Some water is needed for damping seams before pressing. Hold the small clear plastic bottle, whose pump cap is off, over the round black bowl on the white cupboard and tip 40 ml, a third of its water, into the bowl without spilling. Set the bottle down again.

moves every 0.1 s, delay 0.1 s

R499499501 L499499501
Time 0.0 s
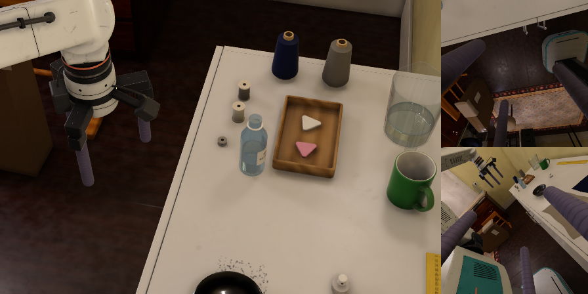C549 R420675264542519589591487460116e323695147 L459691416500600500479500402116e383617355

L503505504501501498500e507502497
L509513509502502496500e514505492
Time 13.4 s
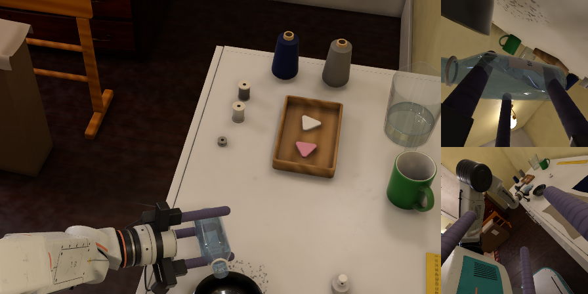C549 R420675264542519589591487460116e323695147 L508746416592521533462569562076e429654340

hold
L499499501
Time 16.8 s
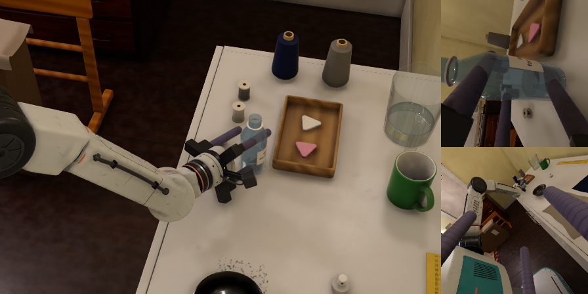C549 R420675264542519589591487460116e323695147 L524753478568520571524585453076e423666403

hold
L499500500500500500510
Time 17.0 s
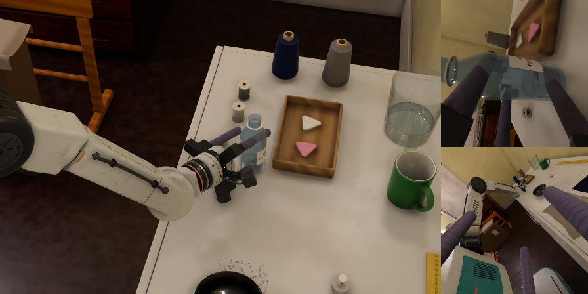C549 R420675264542519589591487460116e323695147 L524754478568521570524584452076e423666404

L499500500500500500508
hold
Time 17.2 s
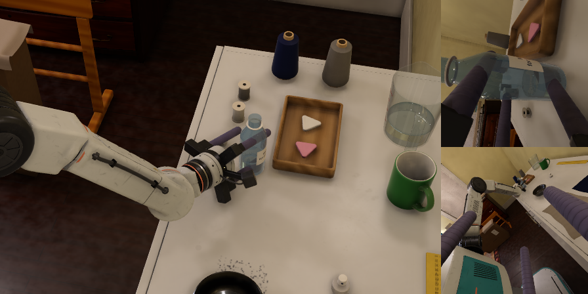C549 R420675264542519589591487460116e323695147 L524754478568521570523585452086e423666404

hold
L498497499501500500509
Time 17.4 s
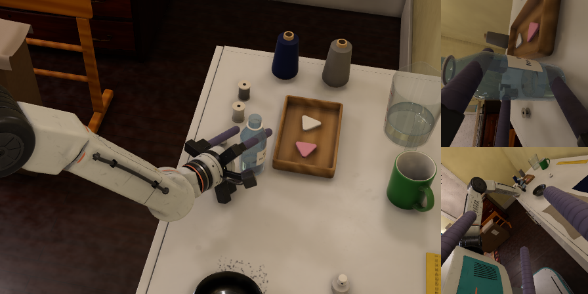C549 R420675264542519589591487460116e323695147 L524754478568521570523584452084e423666404

L492493494
L485490488500500500519
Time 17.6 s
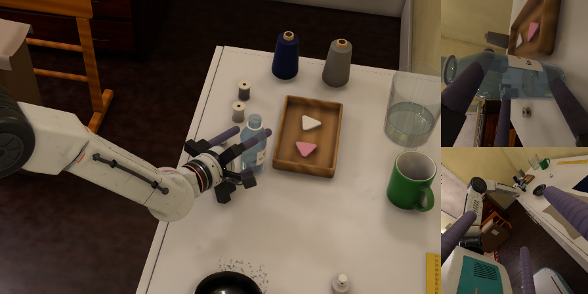C549 R420675264542519589591487460116e323695147 L523753477568521571523585453095e423665403

L478487481
L473487475500500500506
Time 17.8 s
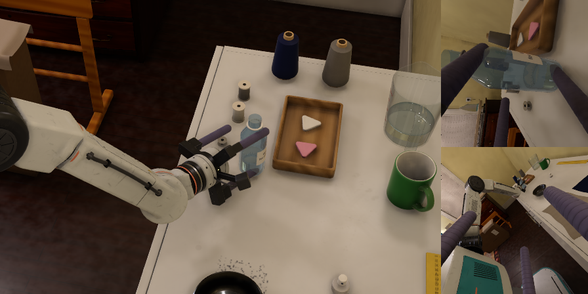C549 R420675264542519589591487460116e323695147 L520752474568521570523585452103e422662402

L471485472
L471484471500500499505e488474485
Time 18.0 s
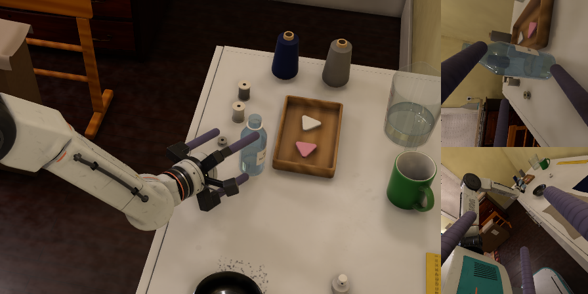C549 R420675264542519589591487460116e323695147 L512748467568521570523585452109e418653397

L472483471e487475486
L474484474e489478484
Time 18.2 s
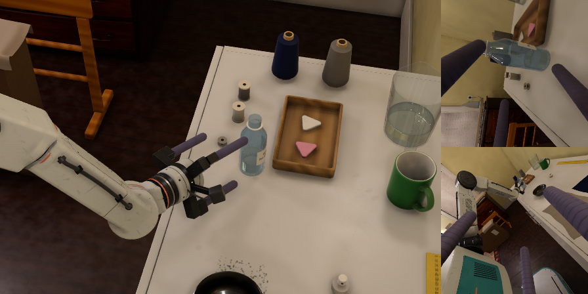C549 R420675264542519589591487460116e323695147 L506745460568521570523584452114e415648395

L480487480e492484486
L487492487e495490490
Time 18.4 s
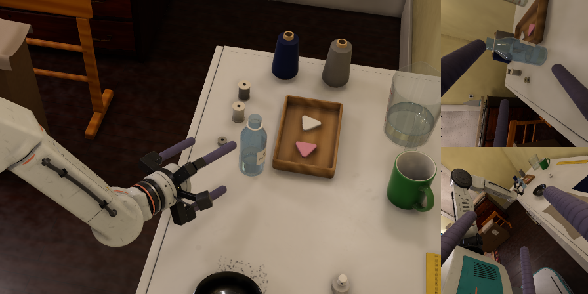C549 R420675264542519589591487460116e323695147 L502742455568521570524584452114e413643392

L494496494e499496495
L498498498e501499498
